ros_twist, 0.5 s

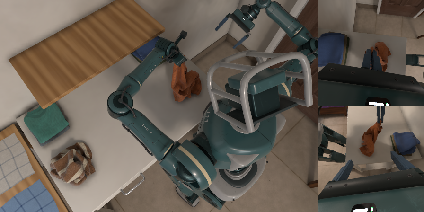R 355 -355 1041, 13 74 -66, 98 1 21, 110. L 435 -141 995, 1 -56 -83, -99 13 -9, 5. Base. Camera 4 403 1891, 32 -30 -90, -67 -74 1

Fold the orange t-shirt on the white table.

right_twist: {linear: {x: 0.000, y: 0.000, z: 0.000}, angular: {x: 0.00, y: 0.00, z: 0.00}}
right_gripper: {position: 0.110}
left_twist: {linear: {x: -0.041, y: 0.078, z: 0.117}, angular: {x: -0.21, y: -0.02, z: -0.01}}
left_gripper: {position: 0.007}
cmd_vel: {linear: {x: 0.000, y: 0.000}, angular: {z: 0.000}}
